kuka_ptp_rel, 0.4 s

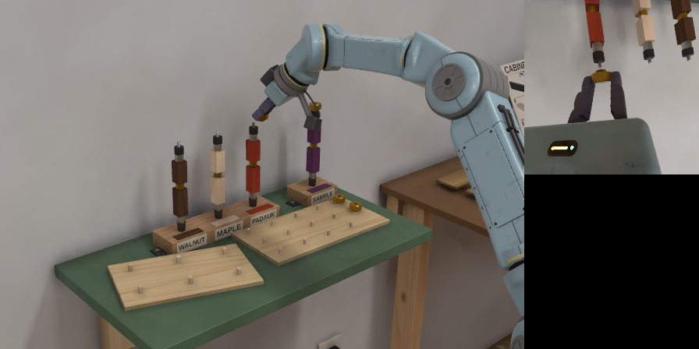R joints 28 46 35 57 -20 55 -44, 789 -96 1122, 61 24 -76, -37 93 0, 25. Torso joints 493. Base. Camera -316 831 1598, 70 -60 -39, -64 -77 1

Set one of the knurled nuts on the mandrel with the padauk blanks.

PTP_REL {A1 -3.30, A2 3.89, A3 -1.33, A4 -8.39, A5 -2.04, A6 4.74, A7 -1.64}
GRIP(15.9)
